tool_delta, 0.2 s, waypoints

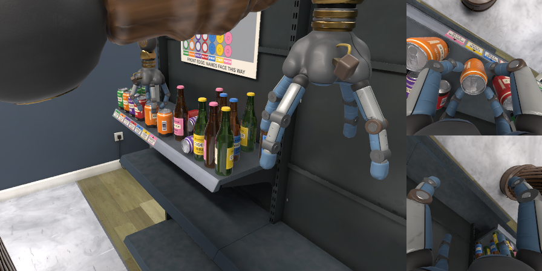R 189 203 467, 0 100 0, -57 0 82, 195, tips 0 -110 179, 109 0 179, 0 109 179, -109 0 179. L -234 402 1317, 0 100 0, -94 0 -33, 74, tips 0 47 179, 47 0 179, 0 -47 179, -47 0 179. Base. Camera 502, 0 38 92, 100 -1 0

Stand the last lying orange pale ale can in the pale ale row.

R500500500500500500500r500500500 L500498500500500500477t500492498i489500497m500511497r510500497 B500500500
